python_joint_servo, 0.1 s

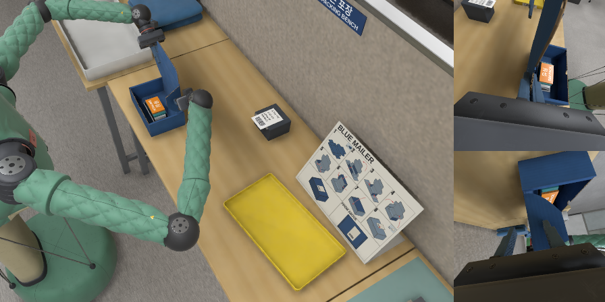R joints 80 49 -78 110 -64 53 -41, 736 -50 174, -2 78 -62, -100 -4 -2, 55. L joints 79 60 -74 108 -56 60 -52, 742 193 191, 1 -79 -62, -100 0 -2, 3. Torso joints 541. Base. Camera 285 -1201 1421, 30 53 -79, 87 -49 1
right.servo_j([1.400, 0.850, -1.356, 1.913, -1.122, 0.933, -0.724])
right.gripper.move(0.055)
left.servo_j([1.372, 1.049, -1.288, 1.890, -0.983, 1.050, -0.900])
left.gripper.move(0.003)
torso.move(0.541)
base.move(0.000, 0.000, 0.000)

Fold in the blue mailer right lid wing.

right.servo_j([1.406, 0.804, -1.364, 1.894, -1.147, 0.918, -0.690])
left.servo_j([1.373, 1.049, -1.289, 1.895, -0.991, 1.039, -0.892])
left.gripper.move(0.000)
base.move(0.000, 0.000, -0.001)
